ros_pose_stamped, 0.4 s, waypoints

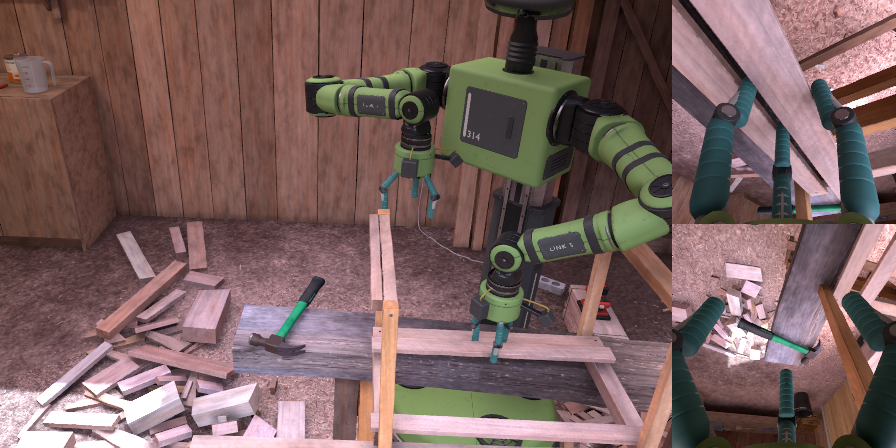R 348 -35 275, 0 0 -100, 0 100 0, 102. L 364 224 60, 0 0 -100, 71 71 0, 54. Camera 1226 660 833, -60 -64 -48, -74 68 2
right_pose: {position: {x: 0.3484, y: -0.0352, z: 0.2750}, orientation: {x: 0.000, y: -1.000, z: 0.000, w: 0.000}}
right_gripper: {position: 0.1020}
left_pose: {position: {x: 0.3644, y: 0.2240, z: 0.0599}, orientation: {x: -0.383, y: -0.924, z: 0.000, w: 0.000}}
left_gripper: {position: 0.0536}

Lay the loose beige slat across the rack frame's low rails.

right_pose: {position: {x: 0.3483, y: -0.0355, z: 0.2753}, orientation: {x: 0.000, y: -1.000, z: 0.000, w: 0.000}}
left_pose: {position: {x: 0.3644, y: 0.2240, z: 0.0531}, orientation: {x: -0.383, y: -0.924, z: 0.000, w: 0.000}}
left_gripper: {position: 0.0439}
